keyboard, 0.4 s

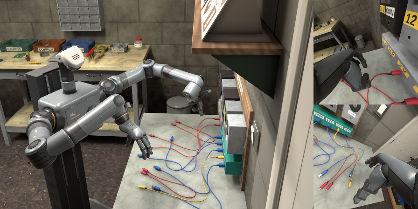R -103 800 1177, 0 100 0, 82 0 -57, 96, tips 17 -13 122, 29 106 123, 6 107 125, -18 107 121. L 230 893 1654, 33 94 -4, 9 -7 -99, 7, tips 18 -29 106, 25 -62 108, 6 -43 74, -13 -41 66. Base. Camera 1002, -1 45 89, 100 3 0

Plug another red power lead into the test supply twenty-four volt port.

L> a42 f14 w27 k9 q32 l4 z2 thumb 0 5 2 index 1 -6 2 middle 0 0 4 ring 0 -1 3
